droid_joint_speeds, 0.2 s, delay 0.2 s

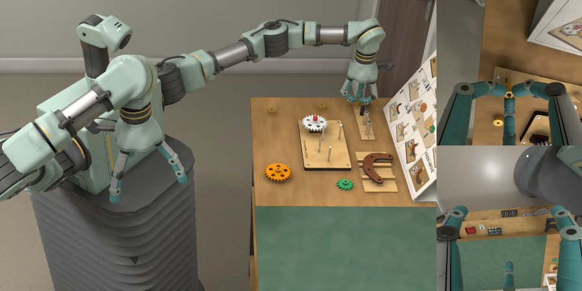R joints 141 40 -92 104 -96 139 109, 333 -188 311, 0 0 -100, 0 100 0, 142, tips 0 -82 147, 71 41 147, -71 41 147. L joints 106 72 -102 47 -128 117 -76, 417 703 28, 0 0 -100, 98 -18 0, 10, tips 0 13 132, 11 -6 132, -11 -6 132. Torso joints 244. Base. Camera 1038 -872 1163, -47 63 -63, 81 59 -1

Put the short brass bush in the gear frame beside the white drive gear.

[-0.01, 0.00, 0.00, 0.00, 0.00, 0.00, 0.00, 0.00, 0.000, 0.000, 0.000, 0.000, 0.000, 0.000, 0.000, 0.000, 0.000, 0.24, 0.22, -0.01, 1.18, -0.08, 0.30, 0.36, 1.00, 0.000, 0.000, 0.000, 0.000, 0.000, 0.000, 0.000, 0.000, 0.000, 0.001, 0.000, 0.000, 0.00]
